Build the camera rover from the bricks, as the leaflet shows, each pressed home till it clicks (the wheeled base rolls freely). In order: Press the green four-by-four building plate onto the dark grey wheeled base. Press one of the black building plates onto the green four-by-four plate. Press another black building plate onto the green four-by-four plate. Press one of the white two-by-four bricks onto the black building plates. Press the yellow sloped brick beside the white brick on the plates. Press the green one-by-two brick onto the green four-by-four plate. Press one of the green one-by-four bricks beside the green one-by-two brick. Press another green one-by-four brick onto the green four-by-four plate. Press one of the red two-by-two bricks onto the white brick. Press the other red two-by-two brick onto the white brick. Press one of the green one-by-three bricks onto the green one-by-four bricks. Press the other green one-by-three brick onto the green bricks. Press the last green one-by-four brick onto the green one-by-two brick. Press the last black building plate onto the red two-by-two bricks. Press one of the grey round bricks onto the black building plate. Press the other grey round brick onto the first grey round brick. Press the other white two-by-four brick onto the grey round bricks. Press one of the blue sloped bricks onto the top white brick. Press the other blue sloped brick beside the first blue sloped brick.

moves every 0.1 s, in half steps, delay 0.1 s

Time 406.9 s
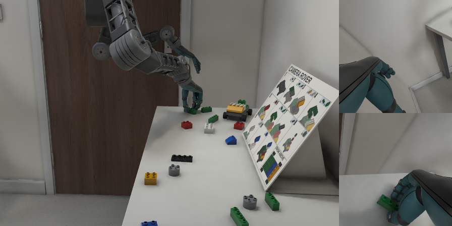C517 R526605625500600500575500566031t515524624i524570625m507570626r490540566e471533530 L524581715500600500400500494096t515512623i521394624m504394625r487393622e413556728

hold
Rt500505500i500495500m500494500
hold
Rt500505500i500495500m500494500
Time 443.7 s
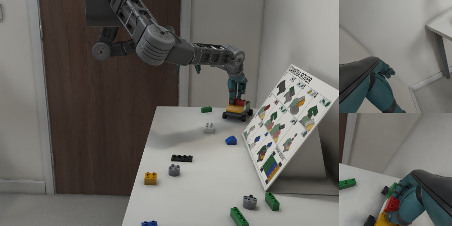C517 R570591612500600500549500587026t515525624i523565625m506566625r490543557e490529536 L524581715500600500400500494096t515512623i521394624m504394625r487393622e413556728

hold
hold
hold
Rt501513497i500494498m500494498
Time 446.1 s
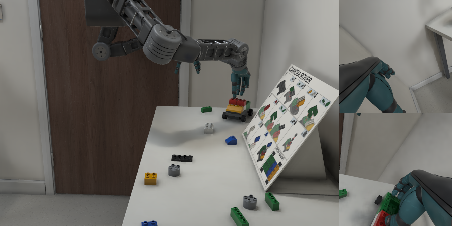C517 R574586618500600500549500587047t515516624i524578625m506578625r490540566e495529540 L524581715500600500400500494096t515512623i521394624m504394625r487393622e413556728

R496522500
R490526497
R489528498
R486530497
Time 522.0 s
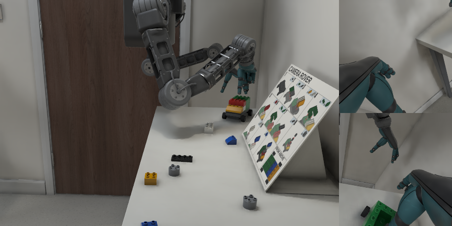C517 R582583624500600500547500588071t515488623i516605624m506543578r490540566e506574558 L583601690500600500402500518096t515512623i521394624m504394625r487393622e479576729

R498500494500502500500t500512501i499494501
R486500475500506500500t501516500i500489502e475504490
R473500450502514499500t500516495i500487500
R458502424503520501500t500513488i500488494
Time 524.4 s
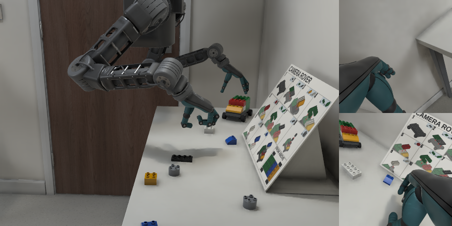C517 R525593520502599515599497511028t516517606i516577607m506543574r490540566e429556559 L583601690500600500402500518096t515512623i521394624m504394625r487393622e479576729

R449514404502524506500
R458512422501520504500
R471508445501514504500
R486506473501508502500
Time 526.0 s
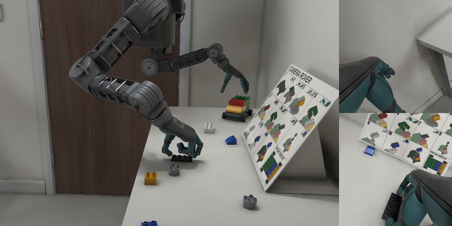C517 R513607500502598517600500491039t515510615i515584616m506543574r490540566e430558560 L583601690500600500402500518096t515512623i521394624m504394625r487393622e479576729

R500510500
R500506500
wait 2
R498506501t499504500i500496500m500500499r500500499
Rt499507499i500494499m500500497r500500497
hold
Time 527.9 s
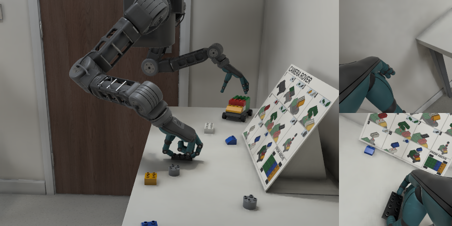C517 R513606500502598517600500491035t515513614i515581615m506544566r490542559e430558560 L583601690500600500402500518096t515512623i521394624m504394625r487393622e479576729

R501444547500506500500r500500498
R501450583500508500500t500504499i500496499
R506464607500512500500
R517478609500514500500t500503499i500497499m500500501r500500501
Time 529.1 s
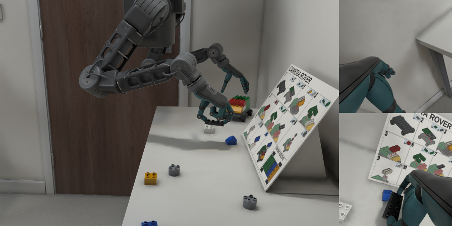C517 R543591538505598517595500470035t515513613i515581614m506544565r490542558e437567569 L583601690500600500402500518096t515512623i521394624m504394625r487393622e479576729

R574494588499506498500
R562494596499504498500
R552494604500504500500
R548490606500506500500e547524517
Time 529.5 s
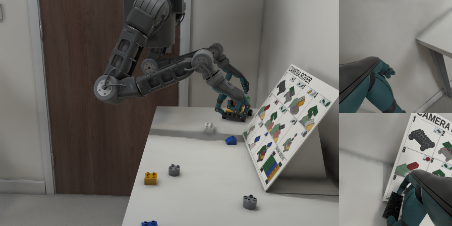C517 R559590555506598516594500466035t515513613i515581614m506544565r490542558e450574570 L583601690500600500402500518096t515512623i521394624m504394625r487393622e479576729

R540488607500506500500e541518508
R528488609500506500500e539516513
R518482611500506500500e541514506
R511476614500508500500e546514508
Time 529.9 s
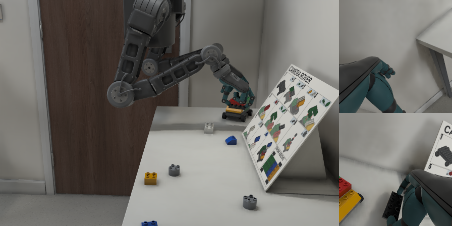C517 R567588578506599516593500462035t515513613i515581614m506544565r490542558e459579573 L583601690500600500402500518096t515512623i521394624m504394625r487393622e479576729

R507476610500510500500e552514506
R508484606502512499500e556512507
R518502581500508500500e555508499
R524516553500506500500e543506505
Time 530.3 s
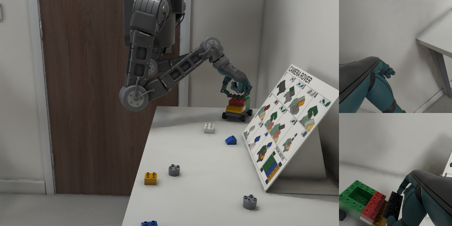C517 R569583601508598516589500455035t515513613i515581614m506544565r490542558e470581575 L583601690500600500402500518096t515512623i521394624m504394625r487393622e479576729

R519516523m500500501
hold
R500502500
hold
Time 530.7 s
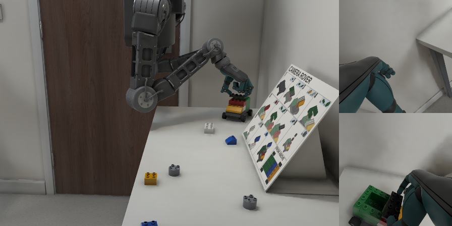C517 R573586608508598515588500452035t515513613i515581614m506544566r490542558e475582576 L583601690500600500402500518096t515512623i521394624m504394625r487393622e479576729

hold
R499504498503500497500
R497508497504500494500
R496510495
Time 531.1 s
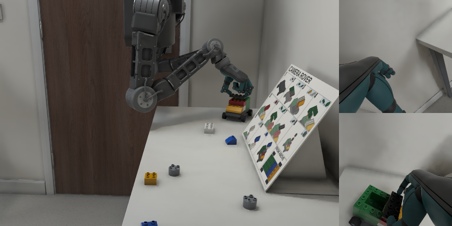C517 R573586608509598516588500453035t515513613i515581614m506544566r490542558e474582575 L583601690500600500402500518096t515512623i521394624m504394625r487393622e479576729

R499510498
R502512499
R500510500
R499506498
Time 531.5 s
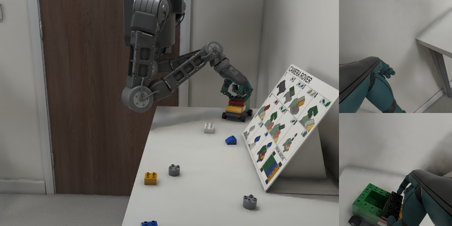C517 R573588608511598517588499453035t515513613i515581614m506544566r490542558e472582574 L583601690500600500402500518096t515512623i521394624m504394625r487393622e479576729

hold
R500504500
hold
hold
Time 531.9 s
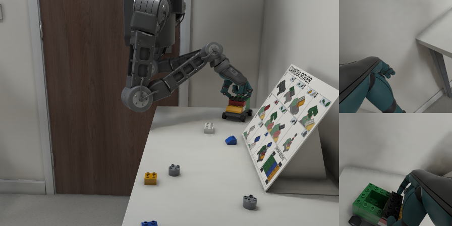C517 R573589607511598517588498453035t515512613i515581614m506544566r490542558e471582574 L583601690500600500402500518096t515512623i521394624m504394625r487393622e479576729

hold
Rt500502500i500498500
Rt500501500i500499500
Rt500499502i500501502
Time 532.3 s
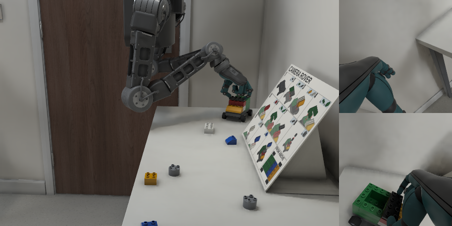C517 R573589607511598517588498453035t515512613i515581614m506544566r490542558e471582574 L583601690500600500402500518096t515512623i521394624m504394625r487393622e479576729

R500502500
R500500500
R500494500
R500486500498500501500
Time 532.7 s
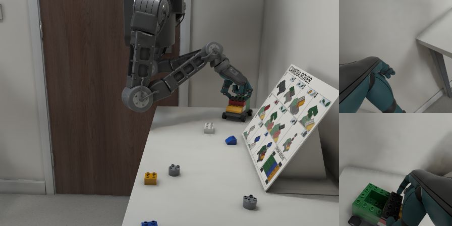C517 R573588607511598517588499453037t515511614i515582616m506544566r490542558e472582574 L583601690500600500402500518096t515512623i521394624m504394625r487393622e479576729

R501480502489500506500t500499501m500500501r500500501
R501480504483500511500t500499500i500501500m500499504r500499504
R503486503m500500505r500499505
R503496501495500504500i500502500m500500506r500499505
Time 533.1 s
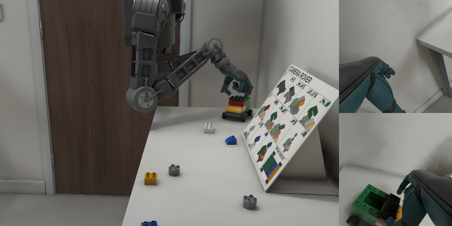C517 R573585607507599511588499453038t515511615i515582616m506544567r490541560e477583576 L583601690500600500402500518096t515512623i521394624m504394625r487393622e479576729

R497500499m500500504r500499504
hold
R500500500t501504495i501494492m500500502r500500502
R502506499493500503500t501512492i501489492m500500501
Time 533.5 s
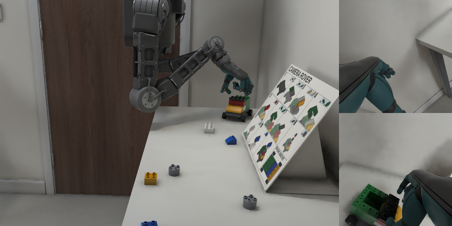C517 R572585607505599509588499453038t515510615i515584616m506544573r490540565e479583577 L583601690500600500402500518096t515512623i521394624m504394625r487393622e479576729

R500510500488500507500t501511493i501489494
R501510502488500509500t501509496i501491498
R501510502492500507500t501508499
R500514500i501495500
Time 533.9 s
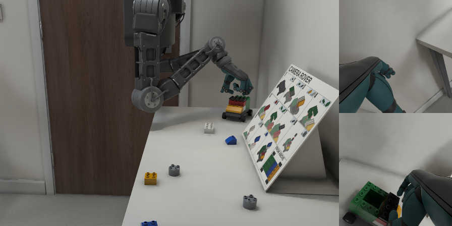C517 R572586607501600502588500453020t516522607i517571608m506544574r490540566e481583577 L583601690500600500402500518096t515512623i521394624m504394625r487393622e479576729

R499520498498500501500t500500499i501496498m500500499r500500499
R495526498t500499500i500498500m501500500r500500499
R496526500t501501500m500500501r500499500
R494528500t501500500i500499500r500500501
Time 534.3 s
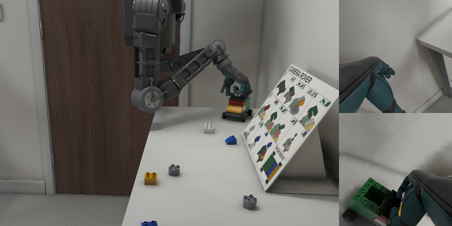C517 R572590607500600500588500453013t517526605i518565606m506544574r490540566e480583577 L583601690500600500402500518096t515512623i521394624m504394625r487393622e479576729

R491530499t501508498i501491498m500500498r500500498
R491532499t502513497i502486495m500500497r500500497
R491530499m500500497r500500497
R488528502t500507500i501490498m500500497r500500497
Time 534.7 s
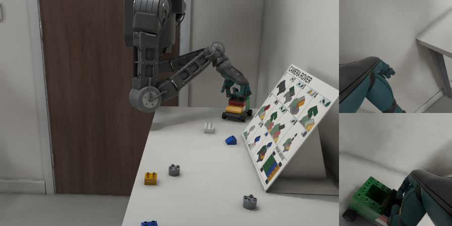C517 R573591606502600500588499452005t518533602i518561605m506544572r490540564e478582576 L583601690500600500402500518096t515512623i521394624m504394625r487393622e479576729

R487526505500498504500t500500502i501495499m500500497r500500497
Rt499495503i500498501m500500497r500500497
Rt499493504i500500502m500500497r500501497
R488520507t498491504i499501502m500500497r500501497
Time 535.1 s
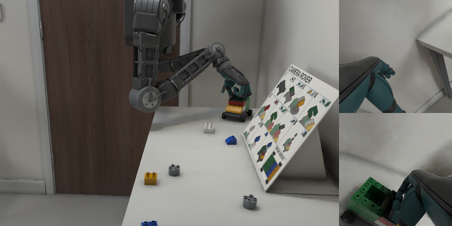C517 R573591606503600500588498453000t519539601i519559604m506543569r490540560e478582575 L584601690500600500402501518096t515512623i521394624m504394625r487393622e479576729

R490512508i499502503m500500497
R492506507t498491505i499502503m500501499r500501500
R496502506i500502502m500500501r500501502
R500498504i500501501m500500503r500500503e510500498
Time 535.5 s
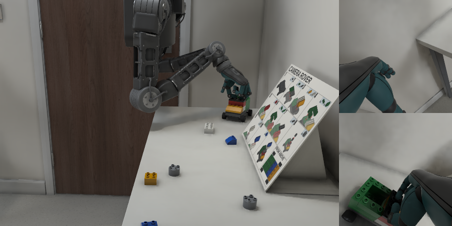C517 R573591606501600500588499453005t518533603i518561606m506544565r490541558e479583576 L583601690500600500402500518096t515512623i521394624m504394625r487393622e479576729

R501494502i500501501m500500504r500499503
R500488500t500498501i500499500r500499503
R500484500i499503500m500500503
R500488500m500500505r500499505
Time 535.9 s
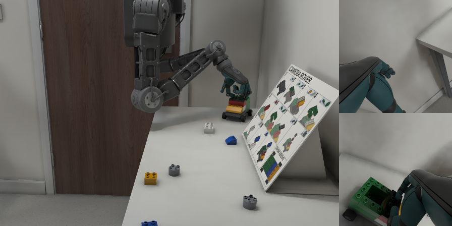C517 R572590607500600500588500453009t517529606i518562607m506544569r490541562e481583576 L583601690500600500402500518096t515512623i521394624m504394625r487393622e479576729

Rm500500502
Rm500500502
Rm500500501
R500498500m500500502
R501494502
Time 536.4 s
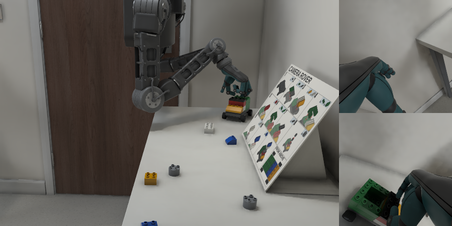C517 R572588607500600500588500453011t518529606i517565607m506544573r490540566e482583576 L583601690500600500402500518096t515512623i521394624m504394625r487393622e479576729

R501486497
R500470487500502500500
R498458471500504500500
R493466436500508500500
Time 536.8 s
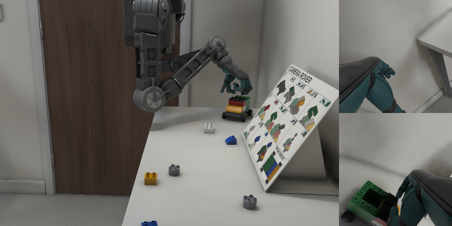C517 R572585606500600500588500453011t518529606i517565607m506544574r490540566e483583577 L583601690500600500402500518096t515512623i521394624m504394625r487393622e479576729

R489484404500512500500
R487500387500514500500e463490452
R489508386500514500500
R490512388500514500500
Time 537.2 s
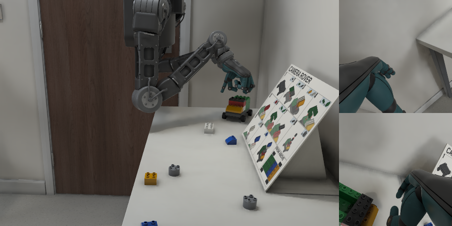C517 R571580589500600500584500446011t518529606i517565607m506544574r490540566e480582571 L583601690500600500402500518096t515512623i521394624m504394625r487393622e479576729

R488512389498514501500
R482512389498512501500
R477512389498512501500
R475512388500514500500
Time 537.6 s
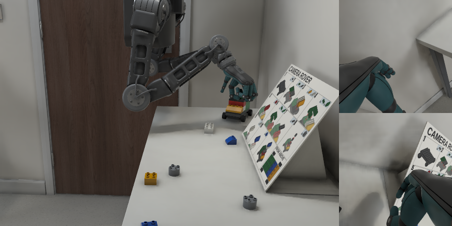C517 R568582565500600500579500439011t518529606i517565607m506544574r490540566e471579563 L583601690500600500402500518096t515512623i521394624m504394625r487393622e479576729

R476512390500514500500
R478512391500514500500
R480512390498514501500e477486479
R482510389498514501500e485486476
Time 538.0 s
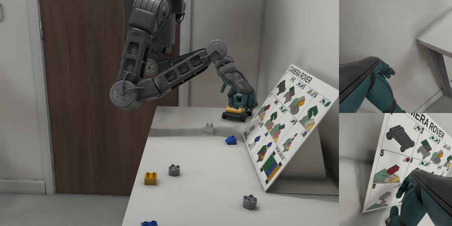C517 R563585542500600501573501431011t518529606i517565607m506544574r490540566e463576560 L583601690500600500402500518096t515512623i521394624m504394625r487393622e479576729

R484510389498514501500e492488478
R484512389500514500500e497490480
R482512389500514500500
R482512389497514499500
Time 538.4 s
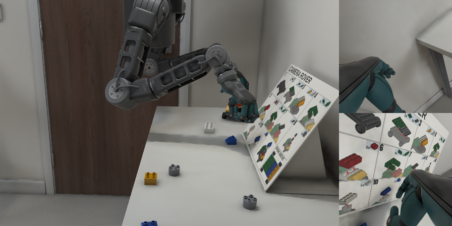C517 R560587519500600501565501424011t518529606i517565607m506544574r490540566e461573555 L583601690500600500402500518096t515512623i521394624m504394625r487393622e479576729

R484510389497514499500
R484512389498514501500
R484510389498514501500
R482510389500514500500
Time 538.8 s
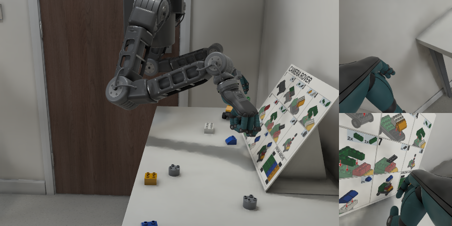C517 R556589495500600500558500418011t518529606i517565607m506544574r490540566e463572550 L583601690500600500402500518096t515512623i521394624m504394625r487393622e479576729

R482510389500512500500
R484512389498512501500e521480460
R484512389497514499500e522478457
R483510391497514499500
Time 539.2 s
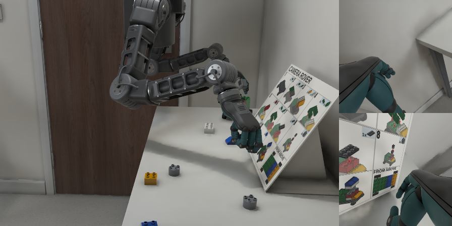C517 R553591472500600501550501413011t518529606i517565607m506544574r490540566e468568542 L583601690500600500402500518096t515512623i521394624m504394625r487393622e479576729

R483510391498514501500
R484510390498514501500
R486510394498514501500
R487508413498510501500
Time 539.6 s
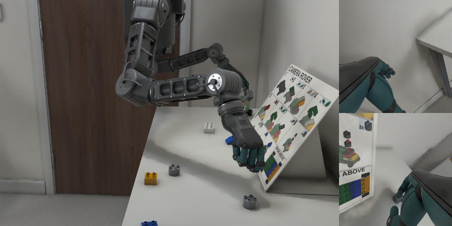C517 R549594448500600501541501409011t518529606i517565607m506544574r490540566e475562533 L583601690500600500402500518096t515512623i521394624m504394625r487393622e479576729

R490506440498506501500
R495504470
hold
hold
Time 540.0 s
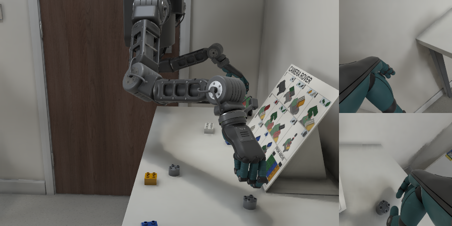C517 R547595435500600501536501407011t518529606i517565607m506544574r490540566e481557527 L583601690500600500402500518096t515512623i521394624m504394625r487393622e479576729

R501500502499502498500
hold
R500500500500500500500
Rt500499501i500500501
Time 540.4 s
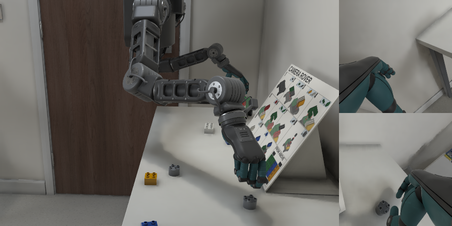C517 R547595435501600500535500406011t518529606i517565607m506544574r490540566e481557527 L583601690500600500402500518096t515512623i521394624m504394625r487393622e479576729

Rt500497505i499505507m499500505
Rt500485515i500517516m499503522
Rt500472517i502530516m498525543
Rt500467511i504531508m500557543
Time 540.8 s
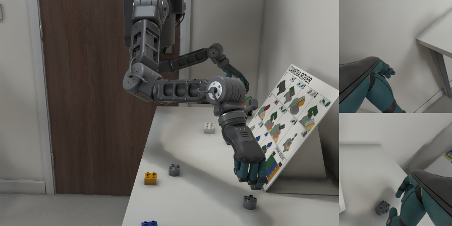C517 R547595435500600500535500406019t518524613i516573617m506543583r490540566e481557527 L583601690500600500402500518096t515512623i521394624m504394625r487393622e479576729

Rt499476503i505518501m501551526
Rt498488499i505507499m502532506
Rt498494499i503504499m501515500
hold
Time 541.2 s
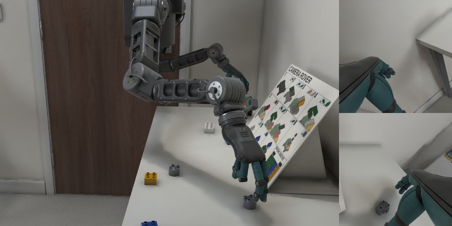C517 R547595435500600500535500406095t517491624i522603625m506597626r490540566e481557527 L583601690500600500402500518096t515512623i521394624m504394625r487393622e479576729

hold
R511516500t499507501i500493501m500494499
R520532501t499515501i500484501m500489499
R516540503t500514501m500489500
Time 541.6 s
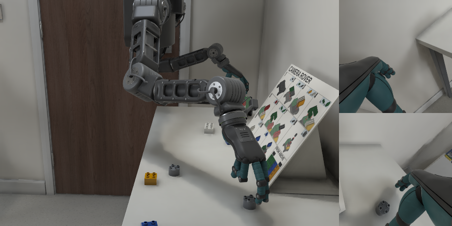C517 R548596435500600500535500406096t515489623i523604625m506604625r490540566e481557527 L583601690500600500402500518096t515512623i521394624m504394625r487393622e479576729

R507536502t500510500i501489500m500487500
R500528500t500509500i501488500m500487500
R498520501t500512500i500489500m500488500
Rt500506500i500495500m500495500
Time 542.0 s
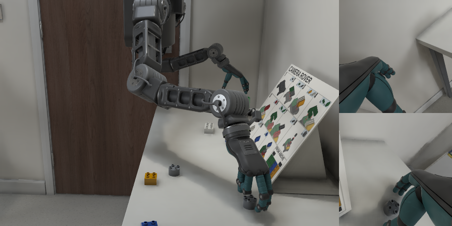C517 R550603435500600500535500406066t515505624i524585625m506587625r490540566e484558528 L583601690500600500402500518096t515512623i521394624m504394625r487393622e479576729

R500504500t500504500i500498500m500495500
Rt500499500m501500500
Rt501508499i499495499m500496499r500501499
Rt500503500i500499500m500498500
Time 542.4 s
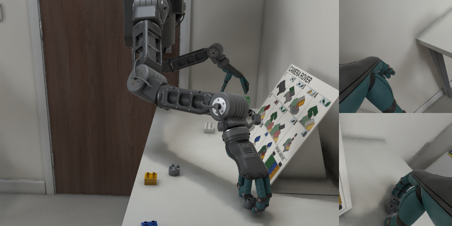C517 R550604435500600500535500406052t515512624i524579625m506580625r490540566e484559528 L583601690500600500402500518096t515512623i521394624m504394625r487393622e479576729

Rt500511499i500495499m500494499r500500499
Rt500503501i500496501m500496501r500500501
Rt500503500i500496500m500496500r500500501
Rt500503500i500496500m500496500
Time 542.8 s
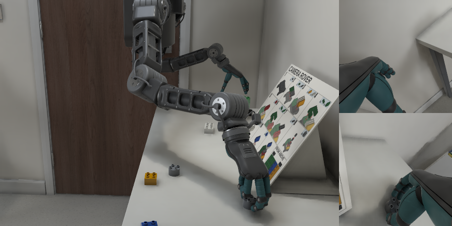C517 R550604435500600500535500406039t515521624i524574625m506575625r490540566e484559528 L583601690500600500402500518096t515512623i521394624m504394625r487393622e479576729

Rt500504500i500495500m500495500
hold
Rt500504500i500496500m500496500
Rt500504500i500495500m500495500
